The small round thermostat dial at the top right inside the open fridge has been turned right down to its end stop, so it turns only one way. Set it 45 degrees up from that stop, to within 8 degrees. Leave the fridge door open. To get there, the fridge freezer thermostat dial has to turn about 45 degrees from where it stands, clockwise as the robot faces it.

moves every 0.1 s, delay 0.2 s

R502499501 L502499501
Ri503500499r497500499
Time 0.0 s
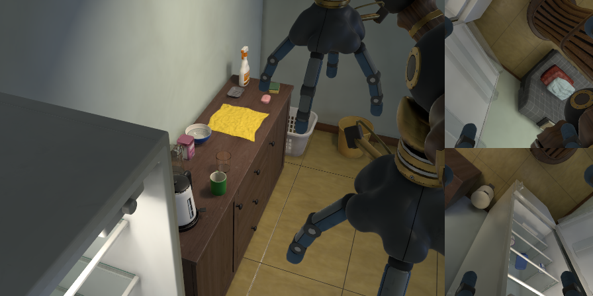C539 R551612432500600500457500410195t500390679i609500679m500609679r391500679e609585506 L552615328500600500543500590195t500610679i610500679m500390679r390500679e548584232

R502500500i513500494r487500494
R503500500i523500489r477500489 L503500500
Ri526500486r474500486
Ri522500486r478500486
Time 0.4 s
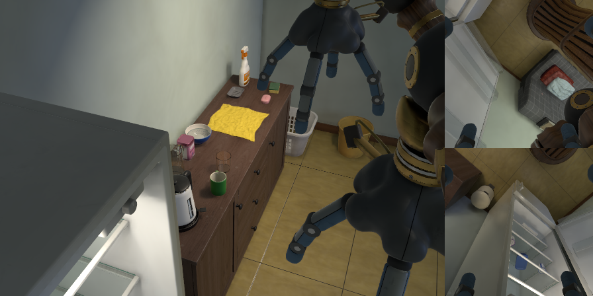C539 R551612432500600500457500410195t500390679i616500676m500609679r384500676e609585506 L552615328500600500543500590195t500610679i610500679m500390679r390500679e548584232

Ri516500488r484500488
hold
hold
R502500501t500501500
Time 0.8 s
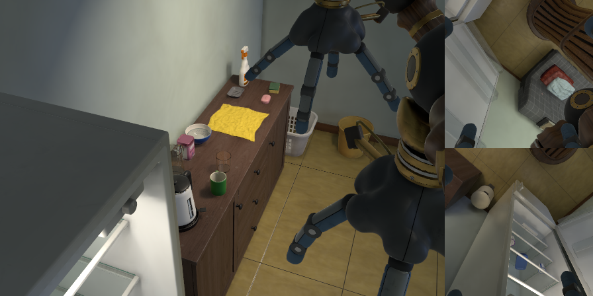C539 R551612432500600500457500410195t500390679i643500660m500609679r357500660e609585506 L552615328500600500543500590195t500610679i610500679m500390679r390500679e548584232

R501502501501500502500t500506500m500494500
R499506501502499504500t500511500m500489500
R496512501505498507500t500512500m500489500
R493517501507497509500t500509500m500489500
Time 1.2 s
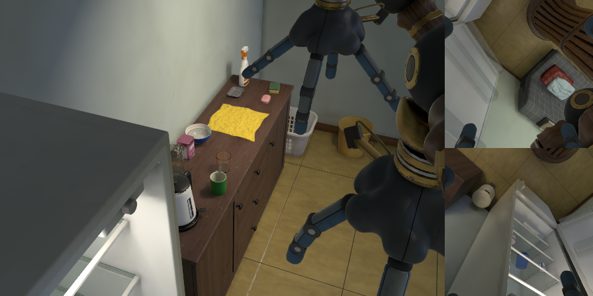C539 R550613432498600501457500410192t500394679i646500658m500606679r354500658e609586506 L552615328500600500543500590195t500610679i610500679m500390679r390500679e548584232

R489521500509496512500t500506500m500489500
R487523499510496514500t500505500m500489500e500502501
R486524498510496515500t500505500m500489500e500501500
R485523497510496515500t500507500m500489500e497501499
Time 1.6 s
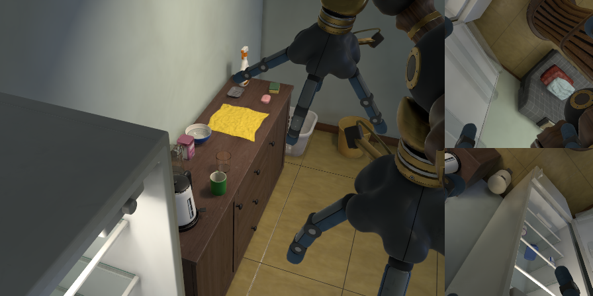C539 R545621433483598512462505408166t500406679i646500658m500591679r354500658e609587507 L552615328500600500543500590195t500610679i610500679m500390679r390500679e548584232

R484522495510496514500t500507500m500489500e494500497
R483521493510496514500t500508500m500489500e492498495
R482520491510495515500t500508500m500489500
R481519490510495515500t500508500m500489500
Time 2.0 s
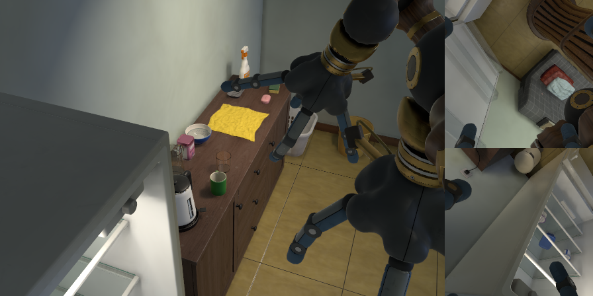C539 R536631431462589526466512407145t500414679i646500658m500578679r354500658e608586506 L553615328500600500543500590195t500610679i610500679m500390679r390500679e548584232

R481518488509496515500t500508500m500488500e481502488
R481516487509496515500t500508500m500488500e472513488
R480514486510495515500t500508500m500488500e470512484
R480513485510496514500t500509500m500487500
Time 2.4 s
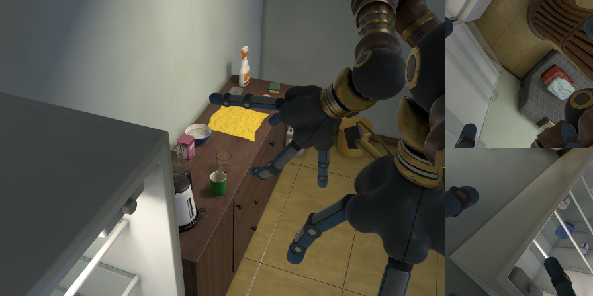C539 R526639427442573535468520407122t500424679i646500658m500565679r354500658e601585501 L552615328500600500543500590195t500610679i610500679m500390679r390500679e548584232

R480512483510496514500t500511500m500494500
R480510482510495515500t500512500m500494500
R481508482510495515500t500512500m500496500e474504474
R481507482510496515500t500512500e469517476
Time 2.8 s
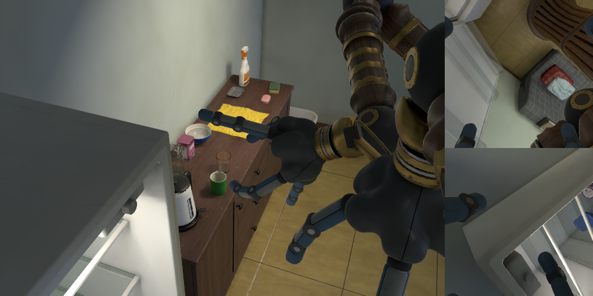C539 R515645420426553541469528409098t500436679i646500658m500553679r354500658e588587492 L552615328500600500543500590195t500610679i610500679m500390679r390500679e548584232

R480506482510496515500t500506498i499500501m500490497r501500501e470517474
R479506482510496514500t500502500i500500499m500499500r500500499
R480505481510496514500t500502500m500501500
R480503480510496514500
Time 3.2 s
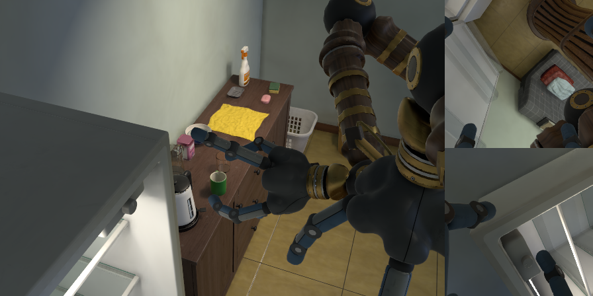C539 R504647411414528542468535412079t500448678i646500658m500546678r354500658e576591480 L552615328500600500543500590195t500610679i610500679m500390679r390500679e548584233

R479502479509496513500i505500496r495500496
R477502477508496511500i505500496r495500496e482506468
R472500474504498507500e483508469 L503499501
R468499471e485509472
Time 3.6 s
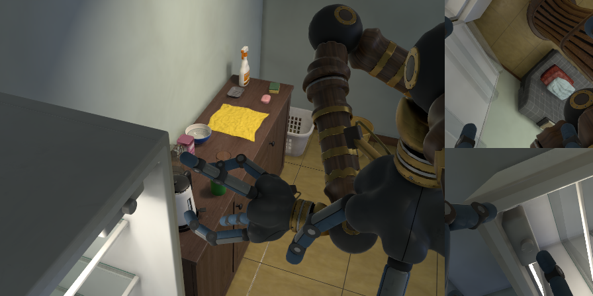C539 R493648402408505540466542416080t500450679i643500661m500549679r357500661e566594466 L552615328500600500543500590195t500610679i610500679m500390679r390500679e548584233

R470499475500500500500
R476498481
R485498488
R493499494
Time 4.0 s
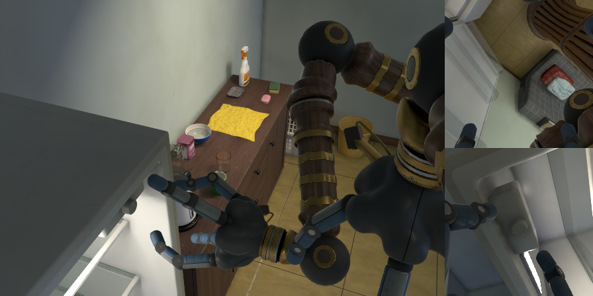C539 R479648390408500539464542417080t500450679i646500658m500549679r354500657e559597453 L552615328500600500543500590195t500610679i610500679m500390679r390500679e548583233

R499498499
R502498501
hold
hold
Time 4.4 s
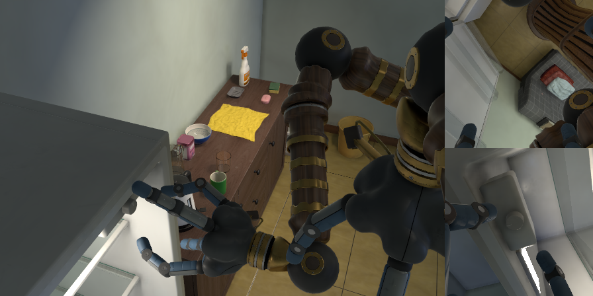C539 R475648387408500539465542417080t500450679i646500657m500549679r354500657e557599450 L552615328500600500543500590195t500610679i610500679m500390679r390500679e548583233

hold
hold
hold
R504498501
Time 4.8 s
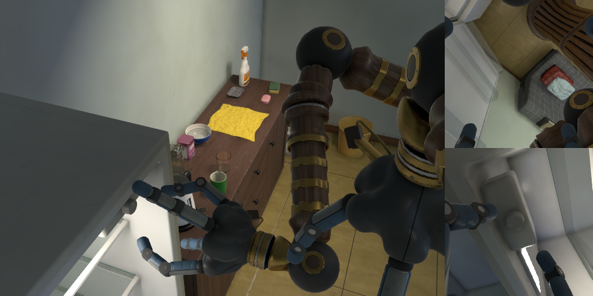C539 R475648387408500539465542416080t500450679i646500657m500549679r354500657e557599450 L552615328500600500543500590195t500610679i610500679m500390679r390500679e548583233

hold
hold
hold
hold
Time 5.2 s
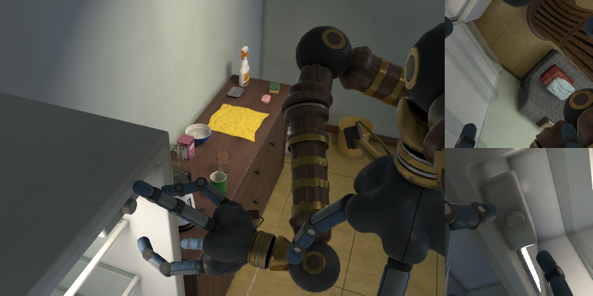C539 R476648387408500539465542416080t500450679i646500657m500549679r354500657e557599451 L552615328500600500543500590195t500610679i610500679m500390679r390500679e548583233

R493498504t500506500m500495500
R483496508t500511500m500489500e502497504
R480496510t500512500m500488500
R482496509t500512500m500488500
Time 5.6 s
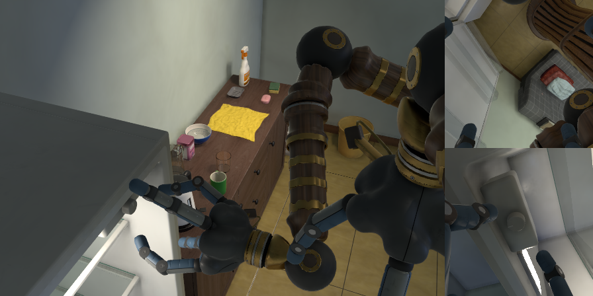C539 R473647388408500539465542417075t500453679i646500657m500547679r354500657e557599451 L552615328500600500543500590195t500610679i610500679m500390679r390500679e548583233

R488498507t500512500m500488500
R494498505t500512500m500488500e499508507
R499498503t500512500m500487500e498510506
Rt500512500m500487500
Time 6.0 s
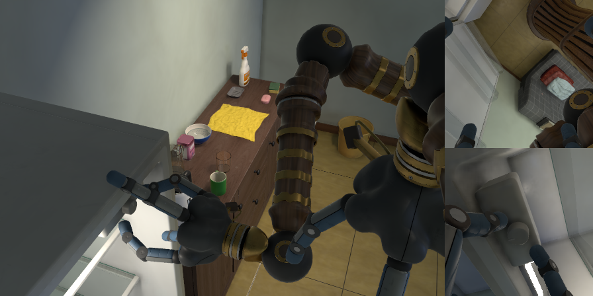C539 R465646391408500539465542417045t500469679i646500657m500533679r354500657e558599452 L552615328500600500543500590195t500610679i610500679m500390679r390500679e548583233

R502499501t500503499m500496498e498507502
R501500501t500509495i497500502m500487493r503500502e498509504
R500500501t500516490i494500505m500477485r506500505e498507502
R500499501t500521488i493500506m500471482r507500506
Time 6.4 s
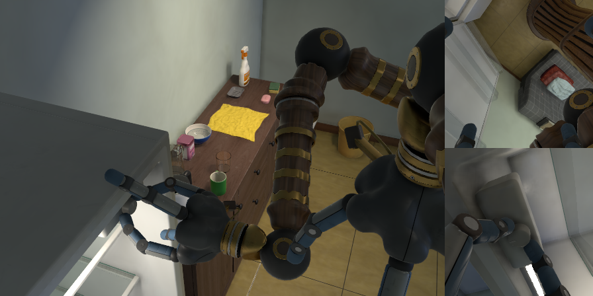C539 R464646392408500539465542416026t500478679i646500657m500523679r354500657e558601455 L553615328500600500543500590195t500610679i610500679m500390679r390500679e548583233

R501499501i492500506m500473483r508500506
Ri492500506m500473484r508500506
R501499501496500502500i492500506r508500506
R501499501491500504500i492500505r508500505
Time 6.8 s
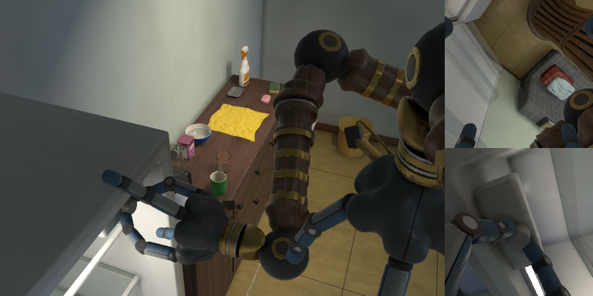C539 R464646392408500539465542417022t500480678i638500664m500521677r362500664e557603455 L552615328500600500543500590195t500610679i610500679m500390679r390500679e548583233

R501499501485500506500i492500505r508500505
R501499501479499508500i492500505r508500505
R501499501475499510500i492500505r508500505e497522508
R501499501474500512500i491500505r509500505e497518504
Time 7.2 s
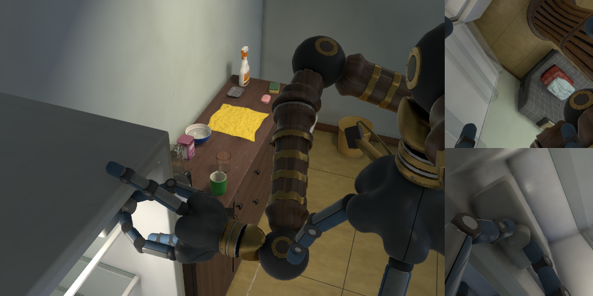C539 R464646392408500539462525411022t500480678i628500671m500521677r372500671e557607457 L552615328500600500543500590195t500610679i610500679m500390679r390500679e548583233

R501499501475500511500
R501499501477500510500e498523508
R501499501482500508500i497500501r503500501
R501499501489500505500
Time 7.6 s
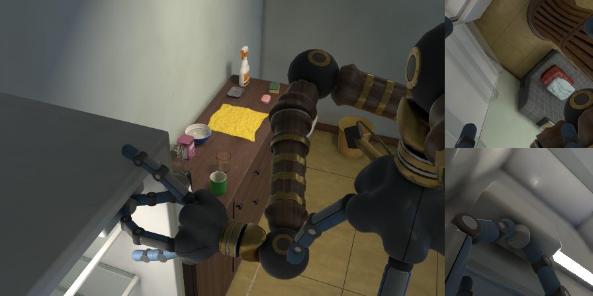C539 R464646392408500539462483409022t500480678i619500676m500521678r381500676e556616461 L552615328500600500543500590195t500610679i610500679m500390679r390500679e548584233

R501499501494500503500
Ri498500501r502500500
hold
hold
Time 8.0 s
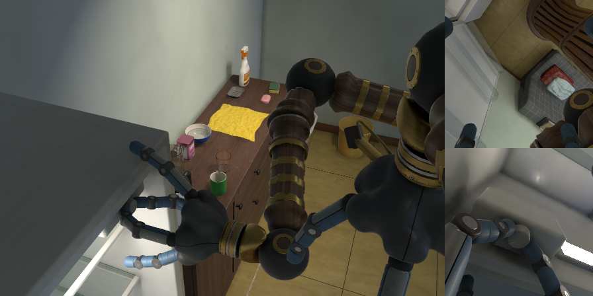C539 R464646392408500539463467413022t500480678i617500677m499521678r383500677e555622462 L552615328500600500543500590195t500610679i610500679m500390679r390500679e548584233

R501499501506500498500
R501499501511500496500
R501498501508500497500e501489498
Rt500520488m503474484
hold
